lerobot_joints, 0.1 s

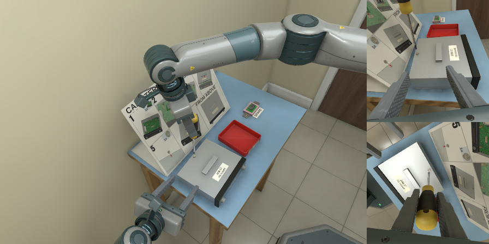R joints 92 -5 -88 49 -89 104 4, 687 44 221, -13 -17 -98, 77 -64 0, 33. L joints 34 37 -28 87 102 -73 115, 639 169 102, 10 -88 -47, -99 -11 0, 70. Torso joints 713. Base. Camera 406 423 815, 40 -50 -77, -82 -56 -7
{"right_j1.pos": 92.0, "right_j2.pos": -5.0, "right_j3.pos": -88.5, "right_j4.pos": 49.4, "right_j5.pos": -88.9, "right_j6.pos": 104.5, "right_j7.pos": 4.0, "right_grip.pos": 25, "left_j1.pos": 33.9, "left_j2.pos": 37.4, "left_j3.pos": -27.9, "left_j4.pos": 87.2, "left_j5.pos": 101.5, "left_j6.pos": -73.3, "left_j7.pos": 114.7, "left_grip.pos": 55, "t1.pos": 712.9, "forward.pos": 0.0, "left.pos": 0.0, "turn_left.pos": 0.0}

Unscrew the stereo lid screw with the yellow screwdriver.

{"right_j1.pos": 91.0, "right_j2.pos": -2.9, "right_j3.pos": -85.9, "right_j4.pos": 46.9, "right_j5.pos": -84.4, "right_j6.pos": 103.3, "right_j7.pos": 39.8, "right_grip.pos": 18, "left_j1.pos": 33.9, "left_j2.pos": 37.5, "left_j3.pos": -27.9, "left_j4.pos": 87.3, "left_j5.pos": 101.5, "left_j6.pos": -73.3, "left_j7.pos": 114.8, "left_grip.pos": 55, "t1.pos": 712.9, "forward.pos": -0.1, "left.pos": 0.0, "turn_left.pos": 0.0}
